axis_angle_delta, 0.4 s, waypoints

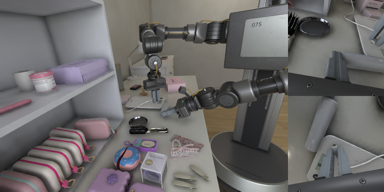R 443 -419 49, 0 0 -100, 90 -43 0, 10. L 501 -327 25, 34 -84 -42, -93 -38 0, 0. Camera 995 17 368, -67 -64 -38, -65 75 -10

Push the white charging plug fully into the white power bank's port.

right position: -2.6 -0.2 0.1; rotation: 0.00 0.00 -1.00 15.8; gripper: 0.0
left position: 0.0 0.0 0.0
